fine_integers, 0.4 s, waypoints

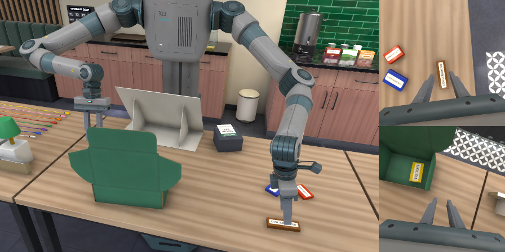R 470 -279 151, 25 1 -97, 6 -100 1, 32. L 683 458 59, 0 21 -98, 100 -4 -1, 50. Base. Camera 1335 182 724, -87 -7 -48, -11 99 4
46993,-27861,15112,-31135,-1006,-4025,3200,68318,45776,5907,-21529,-20633,-2253,4960,0,0,0

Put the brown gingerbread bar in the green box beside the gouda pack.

47021,-27866,15094,-31135,-1005,-4019,3200,68416,45789,1806,-21531,-20625,-2242,4501,-2,0,0
